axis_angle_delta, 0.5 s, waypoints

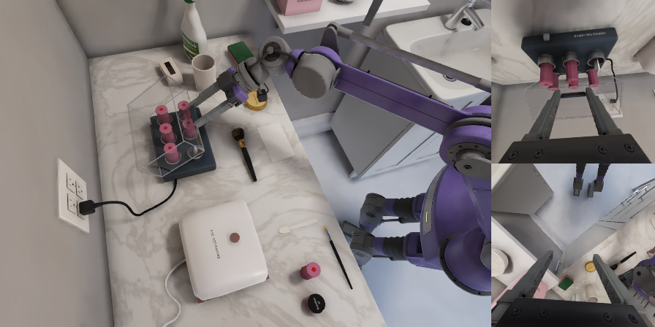R 477 -111 324, 0 0 -100, 0 100 0, 80. L 760 238 139, 57 57 -59, -71 71 0, 50. Camera 479 592 724, 16 -43 -89, -89 -46 6

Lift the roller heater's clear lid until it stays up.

right position: 0.0 0.0 0.0
left position: 4.2 4.3 4.5; rotation: 0.71 -0.70 0.01 12.2; gripper: 4.6
